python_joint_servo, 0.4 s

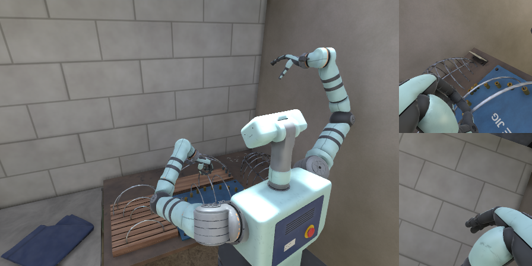R joints 137 98 -60 90 -118 99 -160, 378 -353 687, 62 35 -70, 78 -29 55, 81, tips 13 -10 103, 18 89 104, 3 90 105. L joints 66 24 -32 85 129 -113 1, 447 -10 181, -14 -5 -99, 20 98 -8, 0, tips 14 -33 90, 16 -43 91, 5 -38 53. Torso joints 290. Base. Camera -331 513 827, 78 -48 -40, -53 -85 0
right.servo_j([2.387, 1.702, -1.048, 1.573, -2.057, 1.728, -2.787])
right.gripper.move(0.081)
right.move_thumb(0.013, -0.010, 0.103)
right.move_index(0.018, 0.089, 0.104)
right.move_middle(0.003, 0.090, 0.105)
left.servo_j([1.159, 0.420, -0.560, 1.490, 2.254, -1.973, 0.023])
left.gripper.move(0.000)
left.move_thumb(0.014, -0.033, 0.090)
left.move_index(0.016, -0.043, 0.091)
left.move_middle(0.005, -0.038, 0.053)
torso.move(0.290)
base.move(0.000, 0.000, 0.000)

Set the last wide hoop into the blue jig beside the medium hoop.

right.servo_j([2.386, 1.704, -1.048, 1.573, -2.055, 1.727, -2.787])
left.servo_j([1.128, 0.411, -0.566, 1.491, 2.225, -1.961, -0.002])
left.move_thumb(0.018, -0.051, 0.078)
left.move_index(0.020, -0.027, 0.078)
